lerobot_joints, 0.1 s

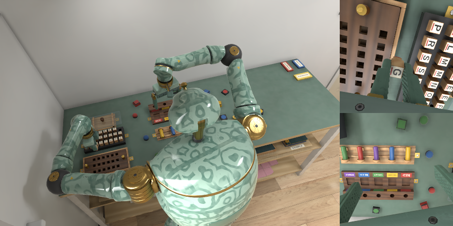R joints 132 19 -96 102 -93 107 -133, 410 -37 319, 0 0 -100, 0 100 0, 110. L joints 87 61 -82 95 116 -105 -37, 510 366 98, 1 0 -100, 97 -25 1, 18. Torso joints 281. Base. Camera -276 251 1140, 58 -25 -77, -46 -88 -6
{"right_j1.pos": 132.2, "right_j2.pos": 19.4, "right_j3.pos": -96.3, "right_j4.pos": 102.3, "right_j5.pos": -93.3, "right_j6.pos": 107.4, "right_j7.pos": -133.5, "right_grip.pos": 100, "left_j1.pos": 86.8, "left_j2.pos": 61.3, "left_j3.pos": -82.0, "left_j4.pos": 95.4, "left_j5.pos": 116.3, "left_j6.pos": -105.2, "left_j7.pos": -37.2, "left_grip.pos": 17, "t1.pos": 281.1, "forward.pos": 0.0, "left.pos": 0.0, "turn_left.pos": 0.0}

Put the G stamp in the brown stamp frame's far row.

{"right_j1.pos": 132.2, "right_j2.pos": 19.4, "right_j3.pos": -96.3, "right_j4.pos": 102.2, "right_j5.pos": -93.3, "right_j6.pos": 107.4, "right_j7.pos": -133.5, "right_grip.pos": 100, "left_j1.pos": 85.4, "left_j2.pos": 66.4, "left_j3.pos": -81.1, "left_j4.pos": 97.0, "left_j5.pos": 116.3, "left_j6.pos": -104.5, "left_j7.pos": -41.0, "left_grip.pos": 10, "t1.pos": 281.1, "forward.pos": -0.1, "left.pos": 0.0, "turn_left.pos": 0.0}
